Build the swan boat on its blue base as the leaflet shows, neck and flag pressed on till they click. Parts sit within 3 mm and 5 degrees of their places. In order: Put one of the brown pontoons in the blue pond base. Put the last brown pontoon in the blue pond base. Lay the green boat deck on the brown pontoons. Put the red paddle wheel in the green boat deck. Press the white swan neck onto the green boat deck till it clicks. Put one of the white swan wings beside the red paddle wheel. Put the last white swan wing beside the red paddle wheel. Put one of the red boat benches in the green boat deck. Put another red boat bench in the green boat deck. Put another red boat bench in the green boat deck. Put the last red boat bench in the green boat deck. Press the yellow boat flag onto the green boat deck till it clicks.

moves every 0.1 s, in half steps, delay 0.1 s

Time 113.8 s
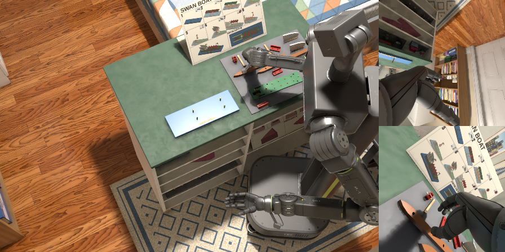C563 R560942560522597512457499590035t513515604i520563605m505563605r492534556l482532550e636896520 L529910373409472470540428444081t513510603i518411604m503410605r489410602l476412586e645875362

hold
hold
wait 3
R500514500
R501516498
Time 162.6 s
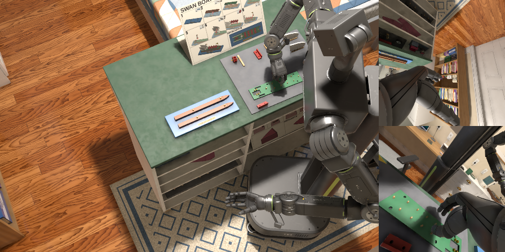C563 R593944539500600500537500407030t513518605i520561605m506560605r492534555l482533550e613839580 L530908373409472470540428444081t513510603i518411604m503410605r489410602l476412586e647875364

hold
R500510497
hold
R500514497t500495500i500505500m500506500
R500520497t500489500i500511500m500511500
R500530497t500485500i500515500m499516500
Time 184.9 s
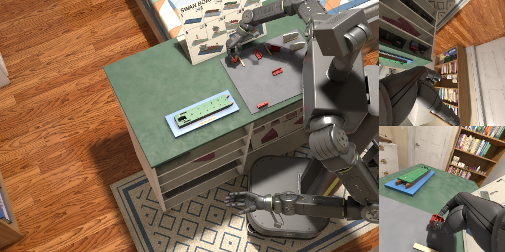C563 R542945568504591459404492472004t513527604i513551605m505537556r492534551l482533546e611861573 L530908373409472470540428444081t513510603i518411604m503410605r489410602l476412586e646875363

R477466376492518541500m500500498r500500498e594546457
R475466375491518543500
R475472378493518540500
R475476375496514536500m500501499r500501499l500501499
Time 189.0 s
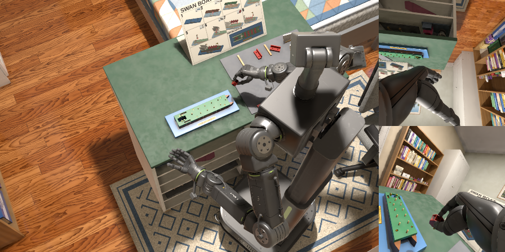C563 R543928526442581496426450545005t513527604i513551605m505538553r492536547l482535543e655879517 L468908425410472534496428431081t513510603i518411604m503410605r489410602l476412586e557875345

B511517453
B508513464
B505508475
B503504487
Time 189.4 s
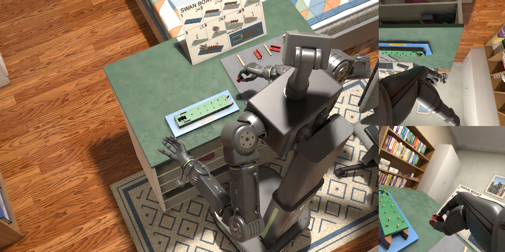C563 R549928530442582504432450554005t513527604i513551605m505538553r492536547l482535543e658879505 L461908439415472545487428432081t513510603i518411604m503410605r489410602l476412586e537875349

hold
hold
hold
hold
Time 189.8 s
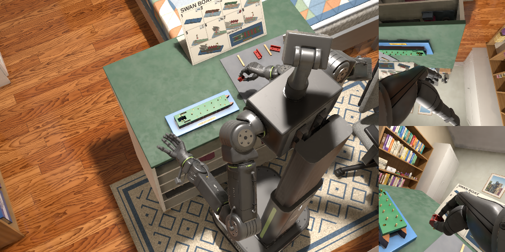C563 R550928530442581504433450555005t513527604i513551605m505538553r492536547l482535543e659879503 L461908441416472546486428432081t513510603i518411604m503410605r489410602l476412586e534875350

hold
R500502500 L500504498 E502501
E520501
E550500
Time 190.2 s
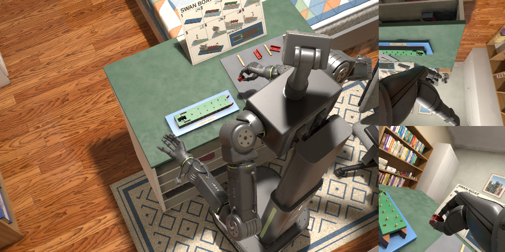C563 R550928530442581504433450555005t513527604i513551605m505538553r492536547l482535543e659878503 L461907441416472546486428432081t513510603i518411604m503410605r489410602l476412586e534875350

E586500
R500510498 E615500
E629500
E625500
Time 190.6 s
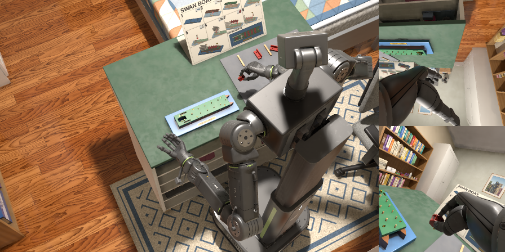C563 R550927530442581504433450554005t513527604i513551605m505538553r492536547l482535543e659878504 L461907441416472546486428432081t513510603i518411604m503410605r489410602l476412586e535875350

E604499
E569499
hold
hold
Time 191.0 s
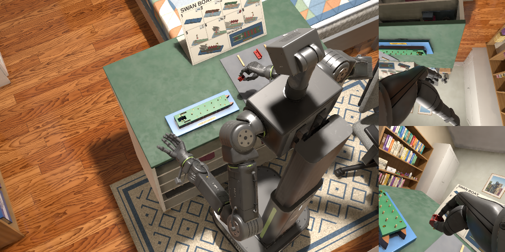C563 R550927530442581504433450554005t513527604i513551605m505538553r492536547l482535543e659878504 L461907441416472546486428432081t513510603i518411604m503410605r489410602l476412586e535875350

hold
hold
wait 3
Re499494512
Re497484529
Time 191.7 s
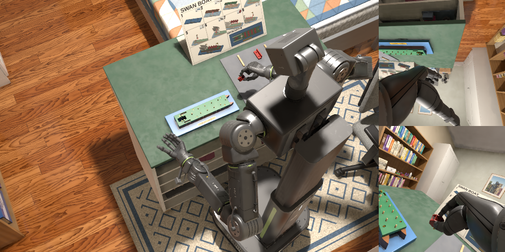C563 R550927530442581504433450555005t513527604i513551605m505538553r492536547l482535543e659878504 L461907441416472546486428432081t513510603i518411604m503410605r489410602l476412586e535875350

Re494474547
Re491466558
Re486462561
R500510500e484460562
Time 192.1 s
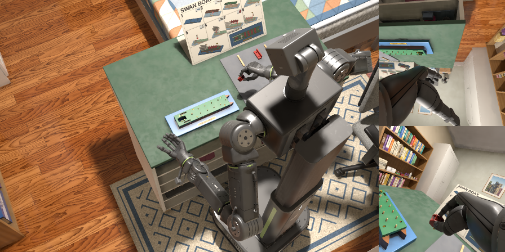C563 R550927530442581505433449555005t513527604i513551605m505538553r492536547l482535543e658874510 L461907441416472546486428432081t513510603i518411604m503410605r489410602l476412586e535875350

Re480460559
Re477464557
R486512492498504499500
R463512479497508498500e461510524
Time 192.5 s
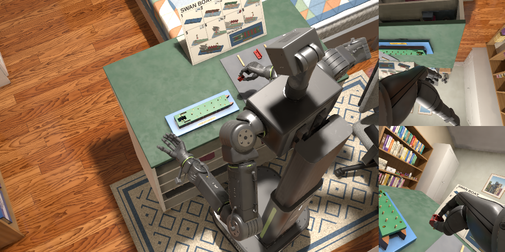C563 R549927530442581505433449555005t513527604i513551605m505538553r492536547l482535543e655868520 L461907441416472546486428432081t513510603i518411604m503410605r489410602l476412586e535875350

R431514459494514498500e439544506
R402514441493518500500
R383516430491522499500
R375518427491526499500
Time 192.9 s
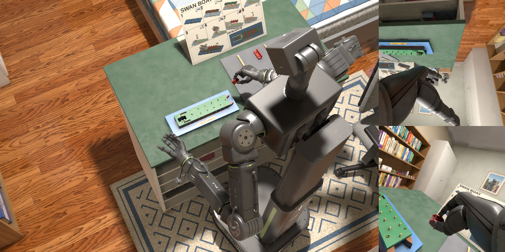C563 R541928525442582506437451560005t513527604i513551605m505538553r492536547l482535543e647873522 L461907441416472546486428432081t513510603i518411604m503410605r489410602l476412586e535875350

R374520426490526498500
R374522426488524496500
R375524427485522494500
R375526427481522492500
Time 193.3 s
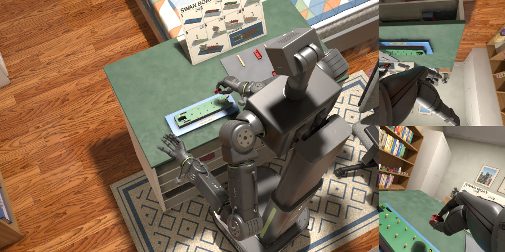C563 R520930514444583510446455571005t513527604i513551605m505538553r492536547l482535543e627887515 L461907441416472546486428432081t513510603i518411604m503410605r489410602l476412586e536875350

R374530429478520490500
R376532430476518488500
R377536431474516489500
R382540432475516490500e358492430
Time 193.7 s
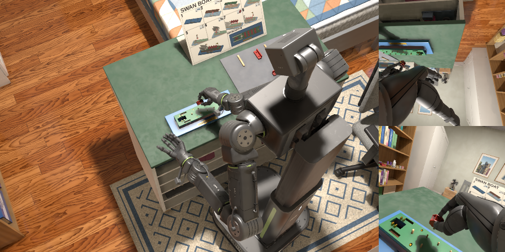C563 R499933502450586506453467582005t513527604i513551605m505538553r492536547l482535543e604895504 L461907441416472546486428432081t513510603i518411604m503410605r489410602l476412586e536875350

R404544445479512492500e380480452
R434546461486510495500e410474476
R467538481e447480492
hold
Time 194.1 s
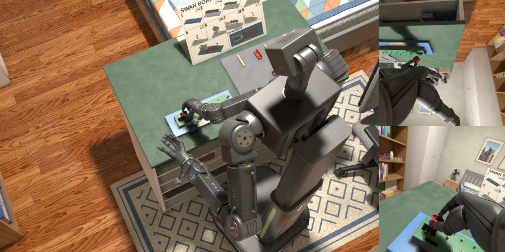C563 R482940492454589499458479588005t513527604i513551605m505538553r492536547l482535543e583893494 L461908441416472546486428432081t513510603i518411604m503410605r489410602l476412586e534875350

R500506500497500500500
hold
hold
hold
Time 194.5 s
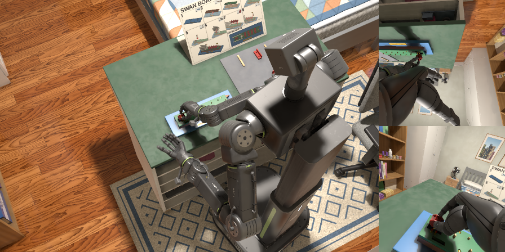C563 R481942491454589498459481589005t513527604i513551605m505538553r492536547l482535543e580892494 L461908441416472546486428432081t513510603i518411604m503410605r489410602l476412586e535875350

hold
hold
R503500500
R504496501
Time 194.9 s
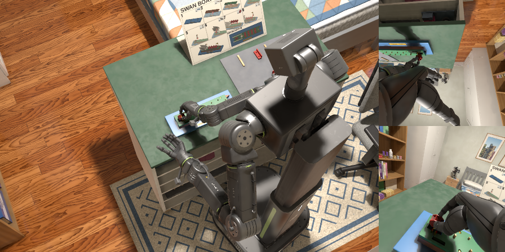C563 R480942491454589498459481589005t513527604i513551605m505538553r492536547l482535543e581892494 L461908441416472546486428432081t513510603i518411604m503410605r489410602l476412586e535875350

R504494501
hold
hold
hold
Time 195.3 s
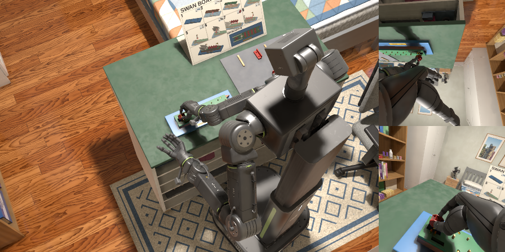C563 R481941491454589498459481589005t513527604i513551605m505538553r492536547l482535543e581892495 L461908441416472546486428432081t513510603i518411604m503410605r489410602l476412586e535875350

hold
R502500501500502500500
R502500501498504499500e493492510
R502500501e491490513
R503500502497504498500e490488515
R503504502e493492510
R502506501498502499500e494496505
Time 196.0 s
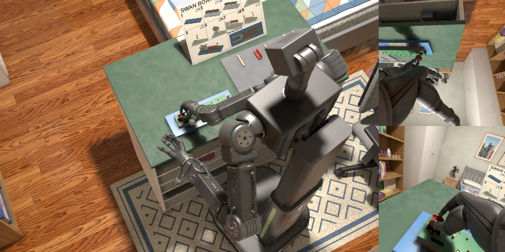C563 R481941491455589498460482590005t513527604i513551605m505538553r492536547l482535543e580891496 L461908441416472546486428432081t513510603i518411604m503410605r489410602l476412586e534875350

R503510500
R503510500
R504508498
R502506497
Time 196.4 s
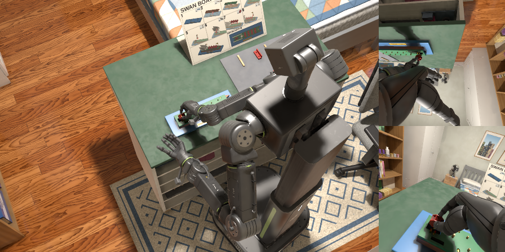C563 R481942491456590498461483591005t513527604i513551605m505538553r492536547l482535543e579890496 L461908441416472546486428432081t513510603i518411604m503410605r489410602l476412586e535875350

R501504498494500498500
R500502500489500495500
R499502504481500492500
R498502506478500490500e506508485
